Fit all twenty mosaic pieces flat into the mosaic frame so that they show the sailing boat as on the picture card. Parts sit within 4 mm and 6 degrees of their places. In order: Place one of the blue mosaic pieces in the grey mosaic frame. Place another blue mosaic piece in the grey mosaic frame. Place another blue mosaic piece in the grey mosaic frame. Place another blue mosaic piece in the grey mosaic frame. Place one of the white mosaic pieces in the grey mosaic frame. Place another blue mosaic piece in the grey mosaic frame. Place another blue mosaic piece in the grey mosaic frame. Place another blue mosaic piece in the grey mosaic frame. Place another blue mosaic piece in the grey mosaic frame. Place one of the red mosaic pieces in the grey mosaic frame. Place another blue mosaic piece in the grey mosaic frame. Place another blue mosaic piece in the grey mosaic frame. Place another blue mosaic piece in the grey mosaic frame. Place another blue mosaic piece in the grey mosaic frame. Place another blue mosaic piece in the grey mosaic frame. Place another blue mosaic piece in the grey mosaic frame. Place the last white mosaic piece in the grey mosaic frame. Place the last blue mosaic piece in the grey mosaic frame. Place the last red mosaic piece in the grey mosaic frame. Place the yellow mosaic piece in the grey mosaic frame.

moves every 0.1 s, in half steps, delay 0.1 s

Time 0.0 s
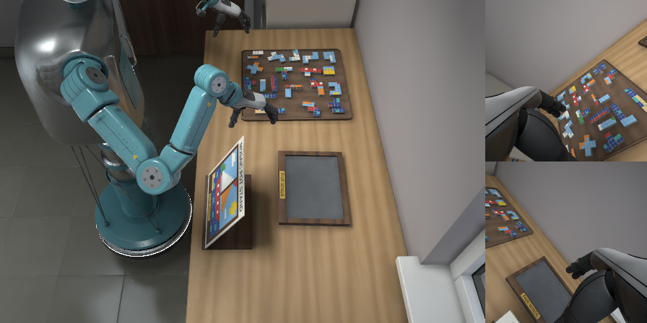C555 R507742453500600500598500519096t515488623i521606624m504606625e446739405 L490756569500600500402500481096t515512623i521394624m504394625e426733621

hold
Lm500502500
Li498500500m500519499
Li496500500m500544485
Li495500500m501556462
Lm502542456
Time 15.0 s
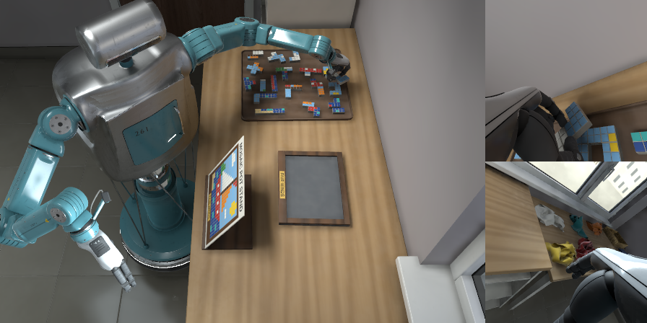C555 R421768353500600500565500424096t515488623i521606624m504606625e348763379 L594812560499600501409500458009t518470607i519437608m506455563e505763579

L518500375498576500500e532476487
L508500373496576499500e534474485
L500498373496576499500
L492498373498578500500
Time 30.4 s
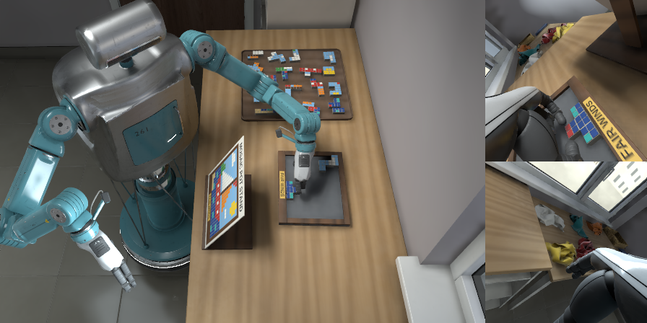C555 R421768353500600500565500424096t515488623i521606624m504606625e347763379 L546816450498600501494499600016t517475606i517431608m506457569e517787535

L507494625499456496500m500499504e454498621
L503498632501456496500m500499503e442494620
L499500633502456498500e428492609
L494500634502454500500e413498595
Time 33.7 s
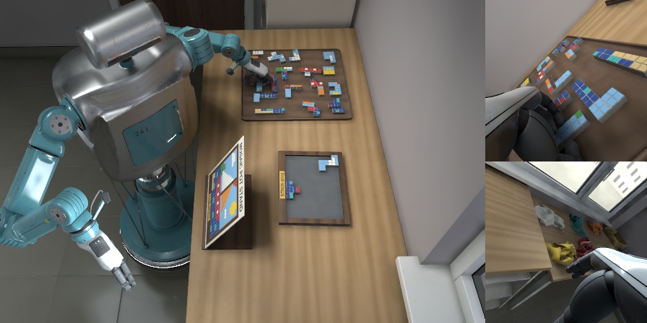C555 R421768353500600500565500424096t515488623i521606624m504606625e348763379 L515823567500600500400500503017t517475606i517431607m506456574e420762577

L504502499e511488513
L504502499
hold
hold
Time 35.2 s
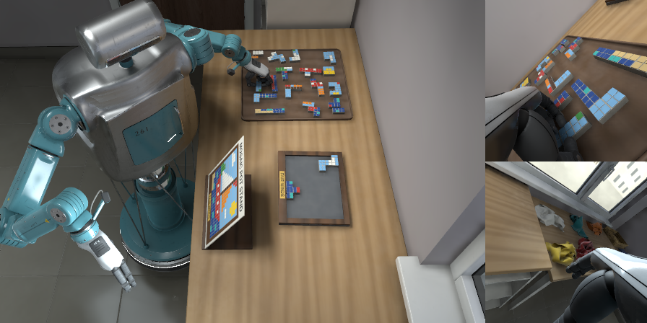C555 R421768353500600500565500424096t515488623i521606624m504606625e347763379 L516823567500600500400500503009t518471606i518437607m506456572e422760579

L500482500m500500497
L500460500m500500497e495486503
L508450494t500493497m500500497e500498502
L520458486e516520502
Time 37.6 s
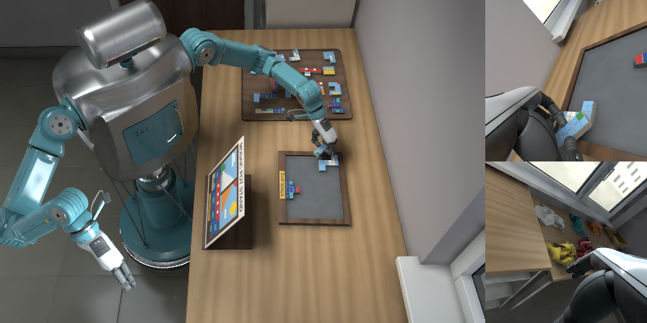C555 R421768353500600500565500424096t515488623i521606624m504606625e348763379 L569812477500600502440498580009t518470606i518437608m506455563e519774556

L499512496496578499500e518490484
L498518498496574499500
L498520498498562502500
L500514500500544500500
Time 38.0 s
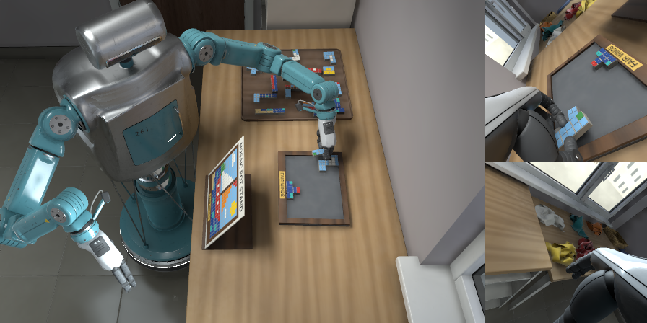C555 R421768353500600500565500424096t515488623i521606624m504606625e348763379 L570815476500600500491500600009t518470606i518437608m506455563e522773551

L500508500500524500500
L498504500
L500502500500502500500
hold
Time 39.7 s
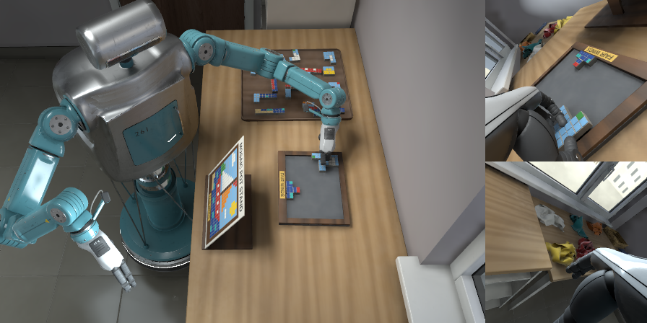C555 R421768353500600500565500424096t515488623i521606624m504606625e348763379 L570820475499600500503500600009t518470606i518437608m506455563e523774548

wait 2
L500502500t500496498i500505498
Lt500501500i500501500
L500500500i500499500
L500494500t500502500i500498500
L500484500t500503500i500497499
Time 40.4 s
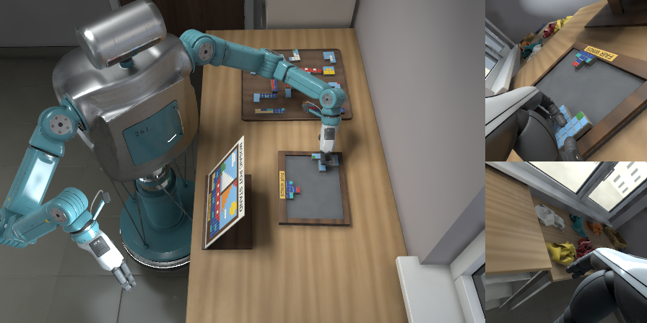C555 R421768353500600500565500424096t515488623i521606624m504606625e348763379 L570820475499600500503500600010t518471607i518436608m506455563e523774548

L500476502i500497500m500500501
L496478516500498500500t499508501i499492500m500501505
L492486537500496500500t498510501i498487501m500500506
L482494570500494500500i498489501m500500506
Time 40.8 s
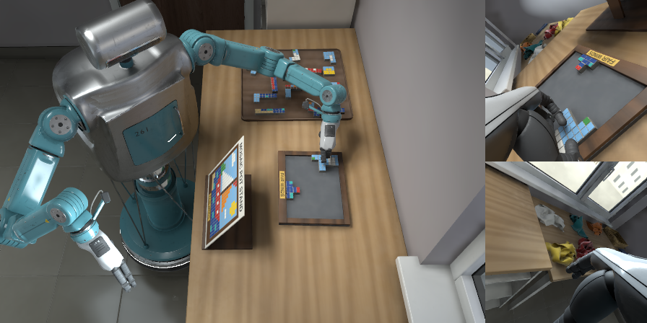C555 R421768353500600500565500424096t515488623i521606624m504606625e348763379 L569815477499600500502500600019t517477607i518430608m506456566e522772552

L474496597500494500500t499507501m500500506
L470498612500494500500m500501505e442484592
L469500618500492500500e429502578
L468502622500492500500m500500502
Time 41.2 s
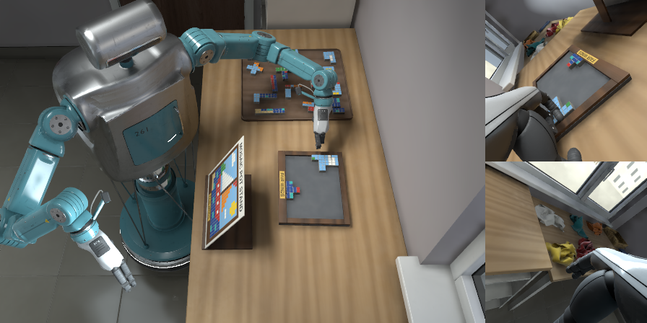C555 R421768353500600500565500424096t515488623i521606624m504606625e348763379 L564815498500600500498500600032t516485608i516421609m506456573e511769570

L467500626502492500500
L467502628502492500500
L467502628502492500500
L467502628502492502500
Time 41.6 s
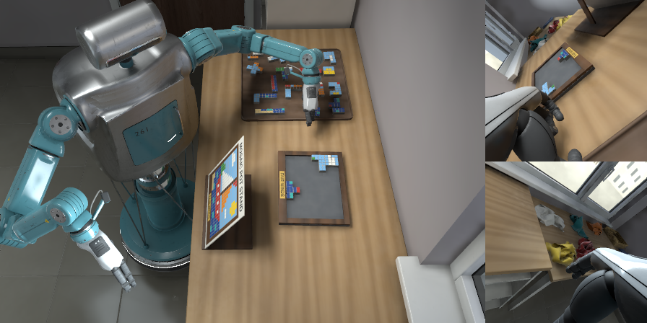C555 R421768353500600500565500424096t515488623i521606624m504606625e348763379 L557814524501600499492501600032t516486608i516421609m506456574e493773581

L467502628502492502500
L467504628502492502500
L465504627502492502500
L465504627502490502500
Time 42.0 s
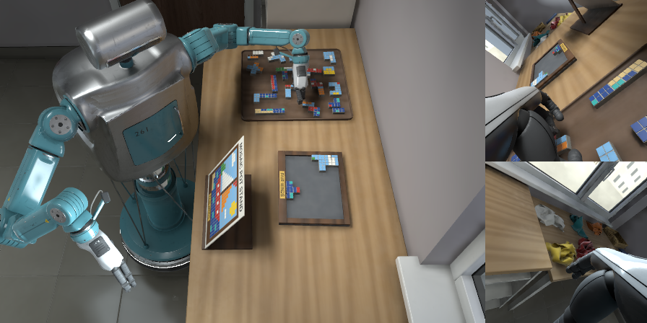C555 R421768353500600500565500424096t515488623i521606624m504606625e348763379 L550814551500600500486500599032t516486608i516421609m506456574e480772586

L467504628502490500500
L467504628502492500500
L465504627500492502500
L465508627500492502500
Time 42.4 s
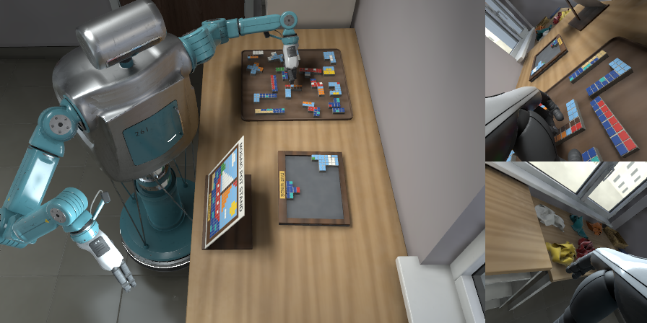C555 R421768353500600500565500424096t515488623i521606624m504606625e348763379 L543814578501600500480500598032t516486608i516421609m506456574e473769589

L465514625502492502500
L468520614502492500500
L474524599502492500500
L480524571502494502500
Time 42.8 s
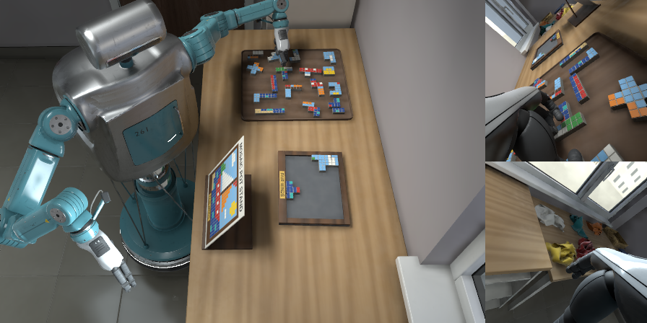C555 R421768353500600500565500424096t515488623i521606624m504606625e348763379 L537817603501600500474501596032t516486608i516421609m506456574e476764591

L485520546502496502500
L491512523
L496506507
hold
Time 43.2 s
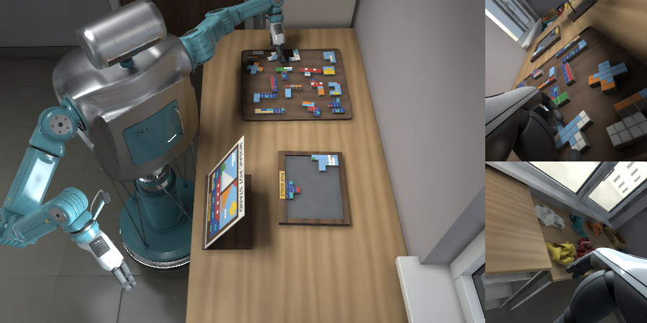C555 R421768353500600500565500424096t515488623i521606624m504606625e348763379 L534819611500600500471500596032t516486608i516421609m506456574e479762591

L500502500500500500500
hold
hold
L500506498
L501510496
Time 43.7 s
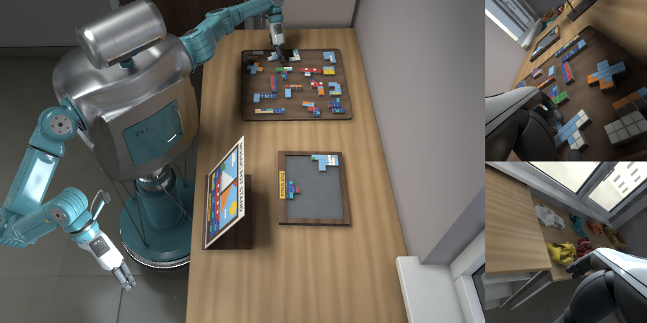C555 R421768353500600500565500424096t515488623i521606624m504606625e348763379 L534820611500600500471500596032t516486608i516421609m506456574e479763591

L500514498
L500514500
L502508498
L503502495
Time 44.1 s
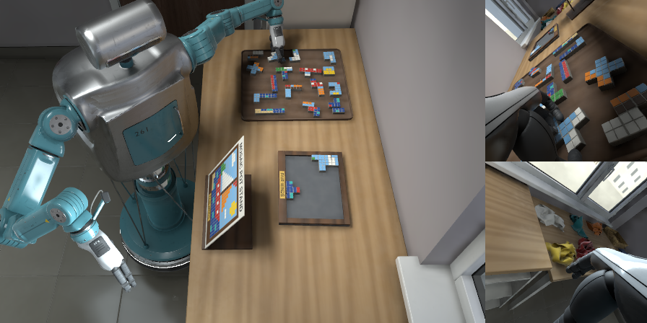C555 R421768353500600500565500424096t515488623i521606624m504606625e348763379 L535823611500600500471500596032t516486608i516421609m506456574e480764590

L502502492
L502502492
L501502496
hold
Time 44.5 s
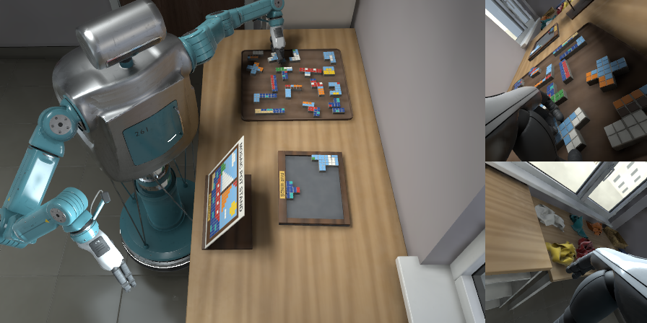C555 R421768353500600500565500424096t515488623i521606624m504606625e348763379 L535823609500600500472500596032t516486608i516421609m506456574e479764590

L500502502
L499500504
L500500502
hold
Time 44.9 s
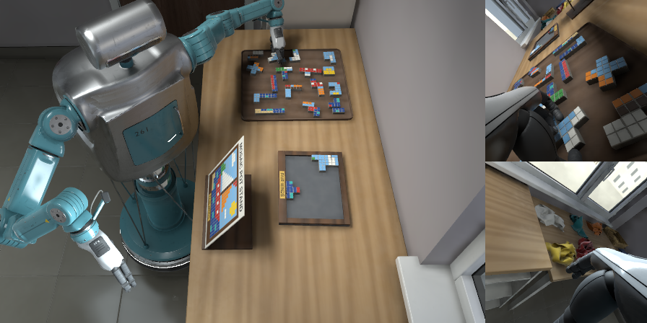C555 R421768353500600500565500424096t515488623i521606624m504606625e348763379 L535823610500600500471500596032t516486608i516421609m506456574e479764590

hold
Lt500495498i500505499
hold
hold
Lt500499499i500501499
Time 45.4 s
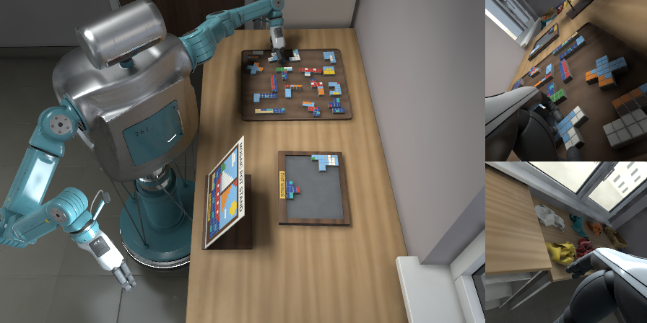C555 R421768353500600500565500424096t515488623i521606624m504606625e348763379 L535823610500600500471500596027t516482607i516425608m506456574e479764590

Lt501496499i501505498m500500499
Lt500492498i501508497m500500497
Lt501489498i502511497
Lm500500497
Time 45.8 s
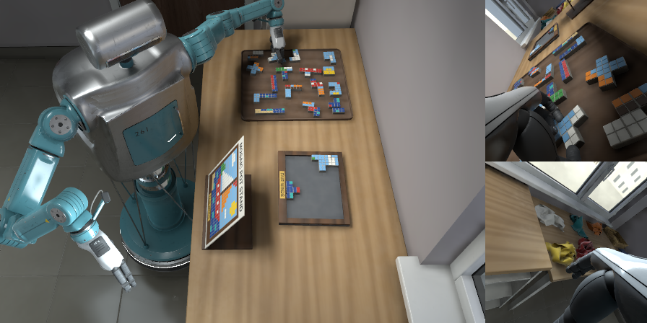C555 R421768353500600500565500424096t515488623i521606624m504606625e348763379 L535823610500600500471500596025t516481606i516426607m506456572e479764590

L500486500m500500497
L500460500m500500497
L504446493500498500500m500500497e481478512
L511454478500494500500m500500497
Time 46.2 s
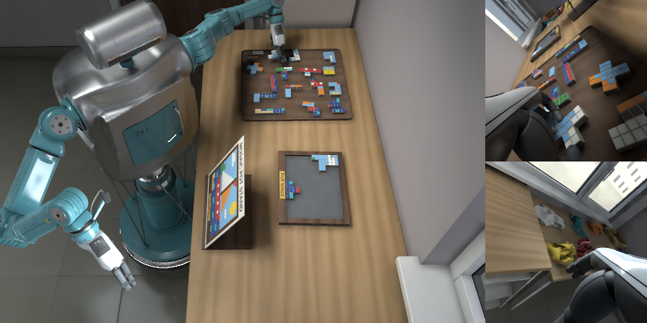C555 R421768353500600500565500424096t515488623i521606624m504606625e348763379 L535816609500600500471500596025t516481607i517426608m506456568e477762591

L525470452500486500500
L542482421500478500500m500500497
L554488397498472500500
L557494386498470500500
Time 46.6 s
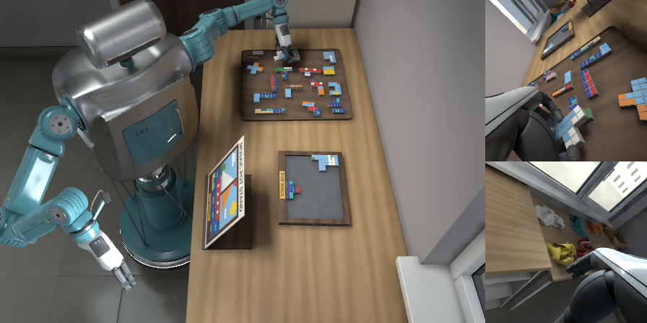C555 R421768353500600500565500424096t515488623i521606624m504606625e347763379 L543812594500600501457499591025t516481607i517426608m507456565e472766590

L554498379498470500500m500499498
L553500377498472498500
L551500376498472498500e509522488
L547500375498470500500
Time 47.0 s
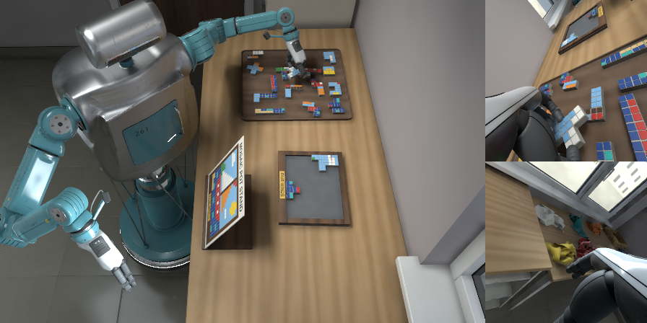C555 R421768353500600500565500424096t515488623i521606624m504606625e348763379 L554812569500600501439499580026t516481607i517426608m507455563e472771587

L543500372498470500500
L542500370498472498500
L538500369498472498500
L535500371498470500500
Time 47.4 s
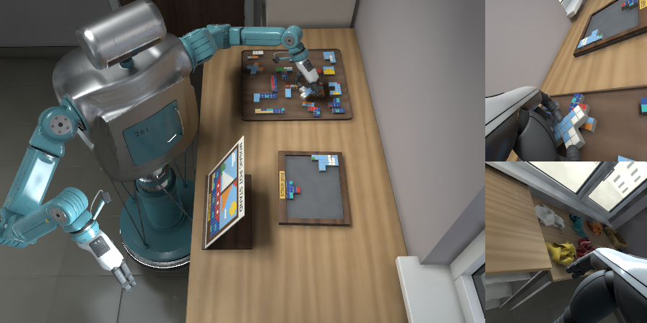C555 R421768353500600500565500424096t515488623i521606624m504606625e348763379 L563812542500600500424499565026t516481607i517426608m507455563e480775584

L532500370500470500500
L528498369500470498500
L524498368500472498500
L522500368498472498500e583516431
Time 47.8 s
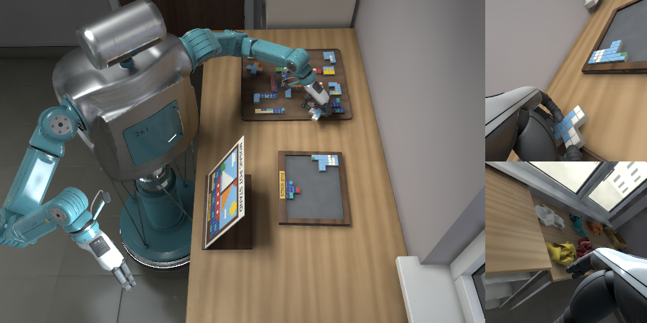C555 R421768353500600500565500424096t515488623i521606624m504606625e348763379 L569812514499600501412499547026t516481607i517426608m507455563e497777575

L518500367498470500500e583518416
L514500368498470500500e578522401
L511502369500470500500e565528384
L507506368500470498500e547536367
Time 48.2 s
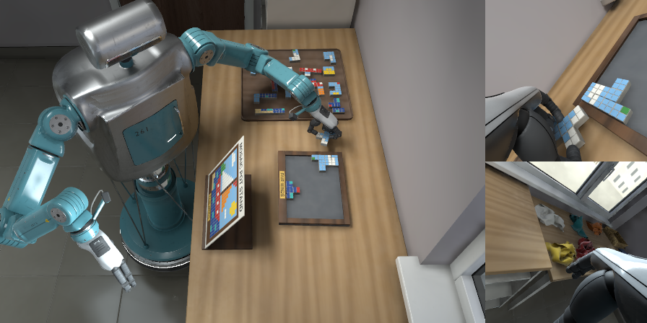C555 R421768353500600500565500424096t515488623i521606624m504606625e348763379 L572812487499600501404499527026t516481607i517426608m507455563e513782555

L502510373498472498500
L499516385498474500500
L498516409498480500500
L498512438500486498500
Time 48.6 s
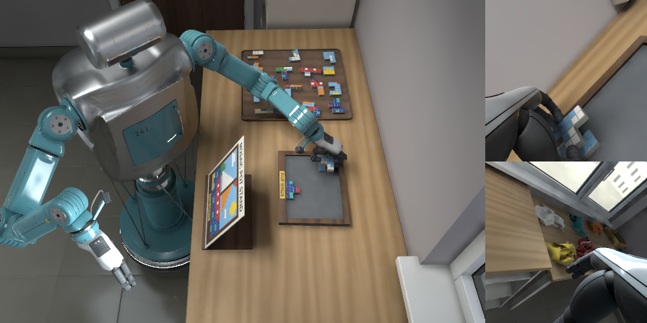C555 R421768353500600500565500424096t515488623i521606624m504606625e348763379 L572815463499600500400499508026t517481607i517426608m507455563e517788528

L497508467500492498500
hold
hold
hold
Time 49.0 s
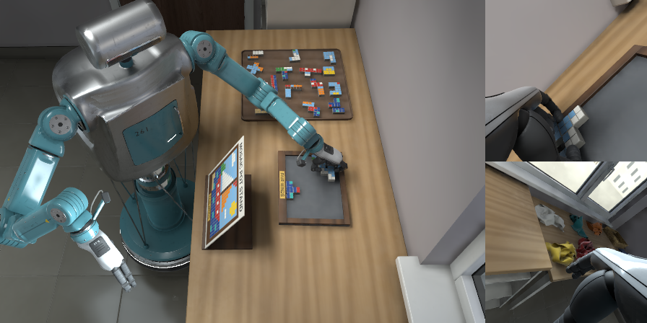C555 R421768353500600500565500424096t515488623i521606624m504606625e348763379 L572816458500600501400500505026t517481607i517426608m507455563e517788523

hold
L500504502500500502500
L499508504499500504500
L500508502499500504500
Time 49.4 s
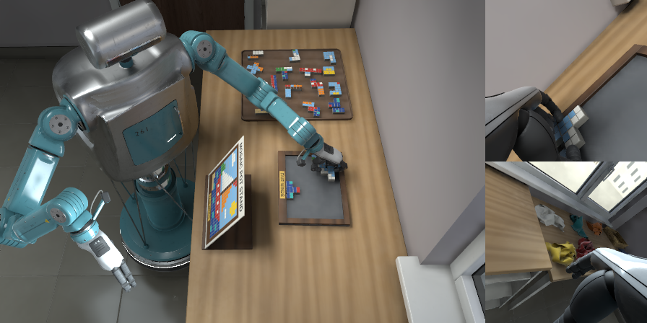C555 R421768353500600500565500424096t515488623i521606624m504606625e348763379 L572817459499600500400499505026t517481607i517426608m507455563e517788524

L500508500
L500508500
L500510502
L498506502
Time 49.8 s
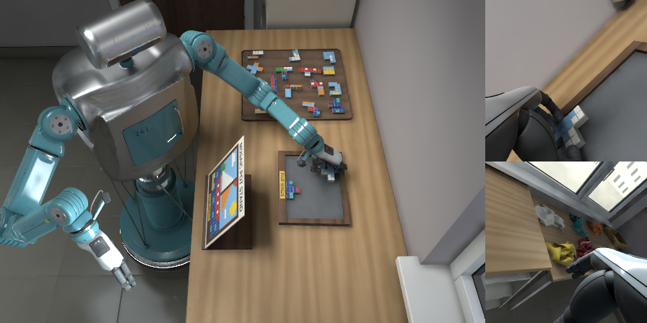C555 R421768353500600500565500424096t515488623i521606624m504606625e347763379 L572819459498600500400498505026t517481607i517426608m507455563e516789524

L495504503
L498504502
L500508502
L500510500
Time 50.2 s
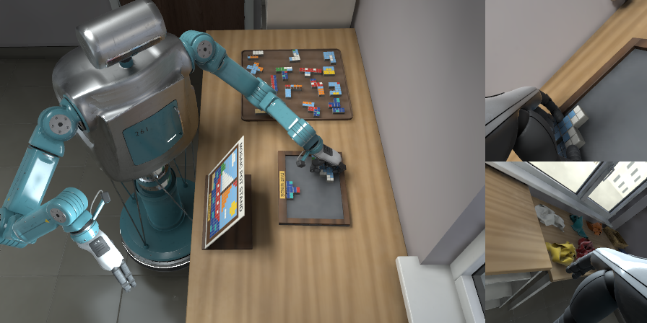C555 R421768353500600500565500424096t515488623i521606624m504606625e347763379 L571820459498600500400498505026t517481607i517426608m507455563e515789524

L500510500
L500506500
hold
hold
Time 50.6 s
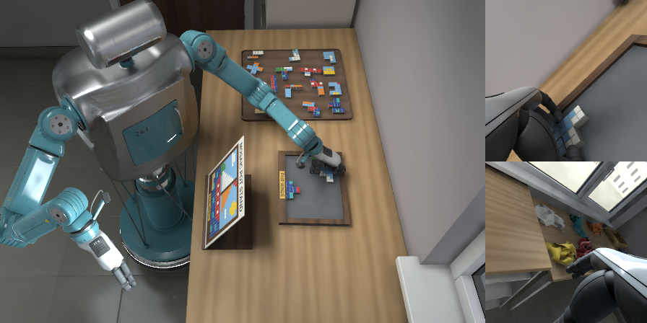C555 R421768353500600500565500424096t515488623i521606624m504606625e348763379 L571822459498600500400498505026t516481607i517426608m507455563e515790524

Lt501492498i501507498
L500502500t500497499i500503499
Lt500501500i500499500
Lt499501500
Lt498502501i500498500
Lt499503501i500498500
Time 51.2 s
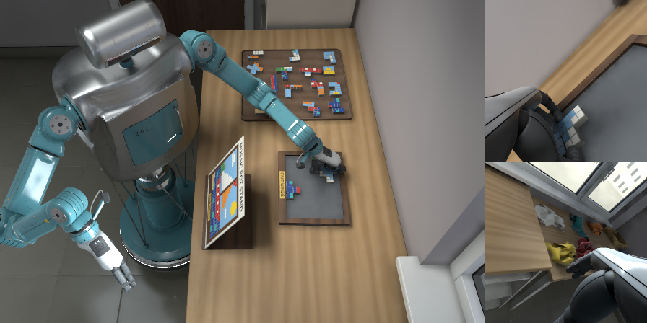C555 R421768353500600500565500424096t515488623i521606624m504606625e348763379 L571822459498600500400498505029t516483607i517424608m507455563e515790524

Lt500503502i500497500
hold
Lt500501500i499498501m500501505
L500498500t500500499m500500506
L500494500i499500501m500500506
L500482500m500500506
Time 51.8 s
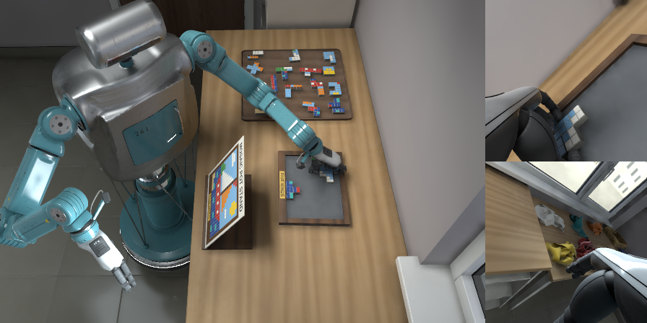C555 R421768353500600500565500424096t515488623i521606624m504606625e348763379 L571822459498600500400498505032t516485608i516421608m507456568e515790524

L500474500m500501505
L500480500m500501504
L500492500
hold
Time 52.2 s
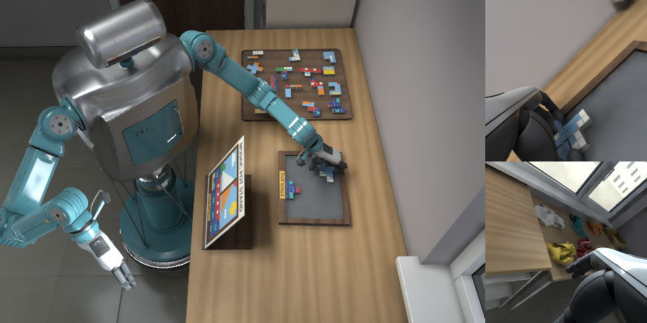C555 R421768353500600500565500424096t515488623i521606624m504606625e348763379 L571818459498600500400498505031t516485608i516421609m507457573e516789524

hold
L498492516500498500500t501495499i501505499
L495484538i501510499
L494484570500498500500
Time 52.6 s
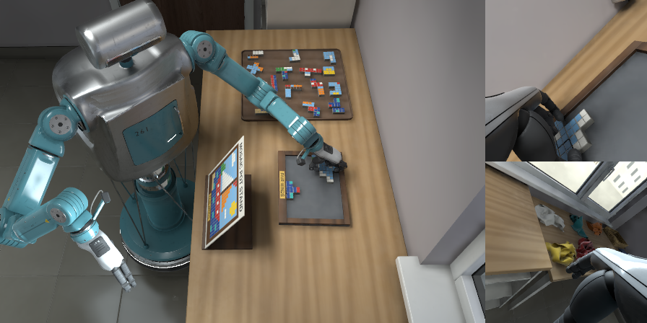C555 R421768353500600500565500424096t515488623i521606624m504606625e348763379 L571817462498600500400498504028t516483607i516424608m506457574e516789527

L492490601500496500500t500496499i500504499
L488496618500496498500i500502500e480486614
L488500626500496498500t500497500e471480620
L487500628
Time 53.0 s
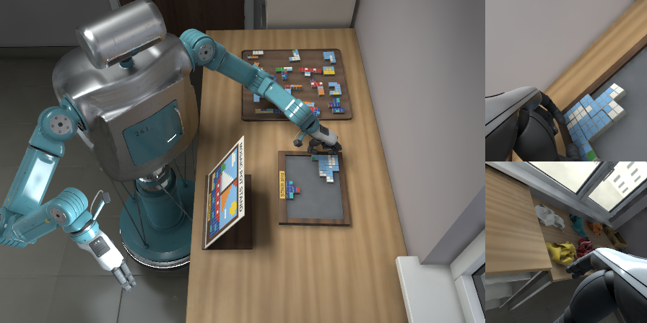C555 R421768353500600500565500424096t515488623i521606624m504606625e348763379 L569815483499600500400499502020t516478606i517430608m506457574e511786550

L487500628500496498500t500501500
L487500628502496498500t500498499i500503499m500500499
L487500628502496500500t500499500i500499500m500500501
L489500629502496500500t500499500i500501500m499500500
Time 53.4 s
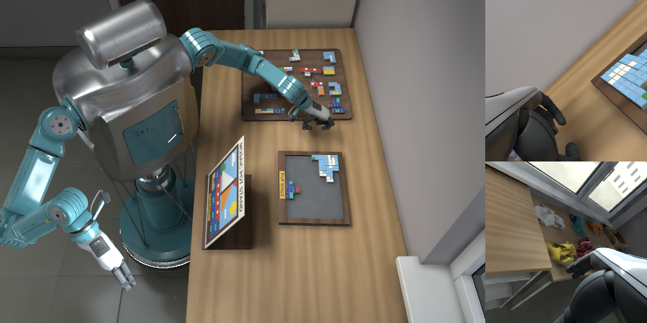C555 R421768353500600500565500424096t515488623i521606624m504606625e348763379 L566815510500600500400500499017t516477606i517432608m507457574e497782570

L489502629502496500500t501499500i500498500m500500501
L489502631502496500500i500499500
L487500630502496500500
L487500628502494500500
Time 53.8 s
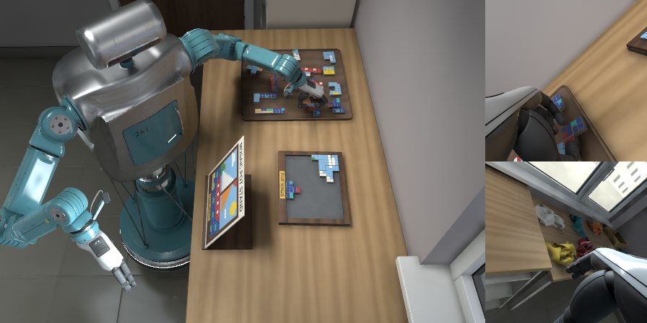C555 R421768353500600500565500424096t515488623i521606624m504606625e348763379 L564815537500600500400500497017t517475606i517431608m506457574e479779581

L489500629
L489500629500496500500
L487500628500496500500
L487500628500496500500e460468522
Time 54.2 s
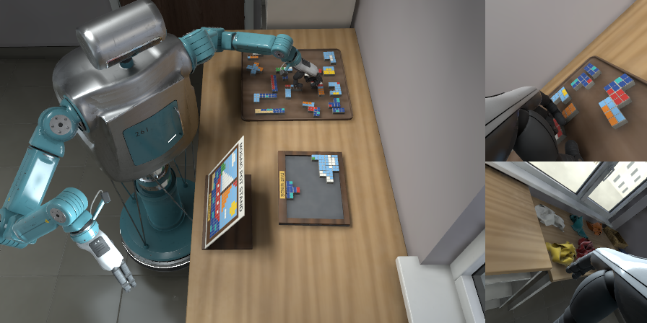C555 R421768353500600500565500424096t515488623i521606624m504606625e348763379 L561814565500600500400500494017t517475606i517431608m506457574e467775586

L487502628502496500500
L487506628502496500500
L488512626500496500500
L490518617500496498500
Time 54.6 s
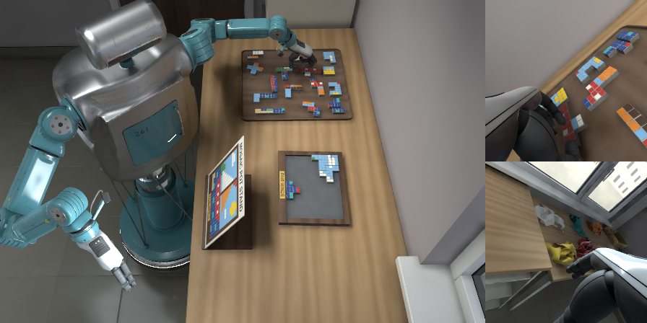C555 R421768353500600500565500424096t515488623i521606624m504606625e348763379 L558815592499600500400499491017t517475606i517431608m506457574e462769589

L492522599502496498500
L492518570
L495514542
L499508520
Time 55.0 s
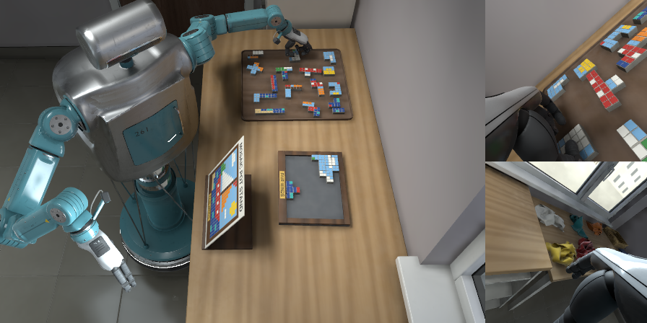C555 R421768353500600500565500424096t515488623i521606624m504606625e348763379 L557819610500600500401500489017t517475606i517431608m506457574e464768590

L501502506500498500500
hold
hold
hold
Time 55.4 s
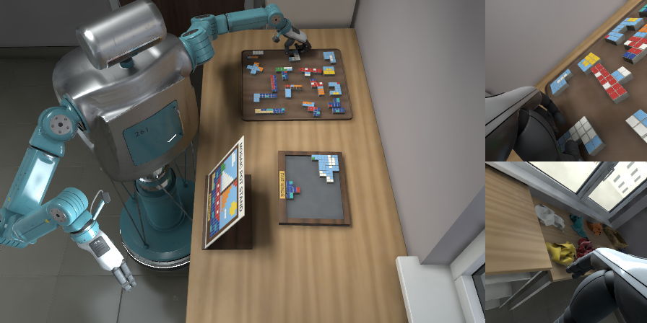C555 R421768353500600500565500424096t515488623i521606624m504606625e348763379 L557820612500600500401500488017t517475606i517431608m506457574e464768590

L500506500
L500512502
L500516502
L500516500
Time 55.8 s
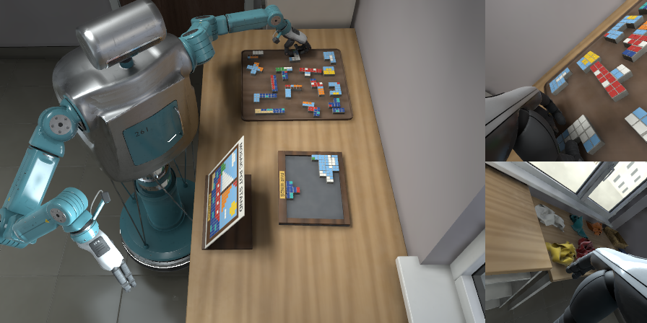C555 R421768353500600500565500424096t515488623i521606624m504606625e348763379 L557822612500600500401500488017t517475606i517431608m506457574e464769589

L500512498
hold
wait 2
Lt500495500i500505500
hold
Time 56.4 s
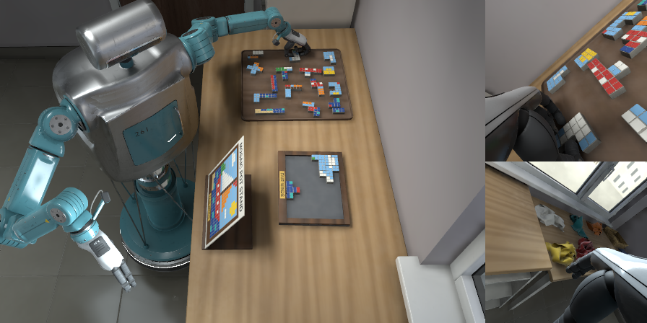C555 R421768353500600500565500424096t515488623i521606624m504606625e348763379 L557823612500600500401500488016t517475606i517431608m506457574e464770589

Li501505500
Li501505500
Lt500502500i501505500
Lt500500499i500503498m500500499
